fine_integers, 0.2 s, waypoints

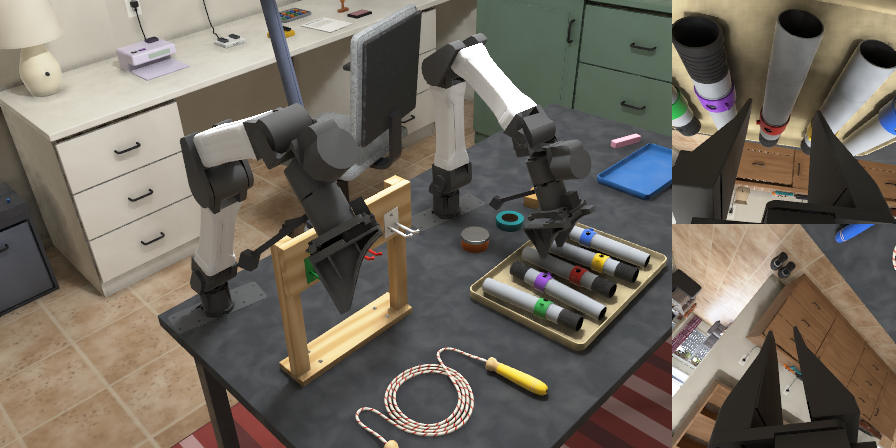R 539 -259 310, 70 7 -71, -66 44 -61, 18. L 370 324 57, 44 6 -89, -17 99 -2, 54. Camera 1146 -574 877, -74 39 -54, 51 86 -8
53926,-25910,30997,-13001,20268,-4473,1763,36980,32352,5705,-2333,26685,303,5400

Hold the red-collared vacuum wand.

53928,-25912,30991,-13000,20269,-4469,1764,37137,32315,3636,-2401,26684,287,5403
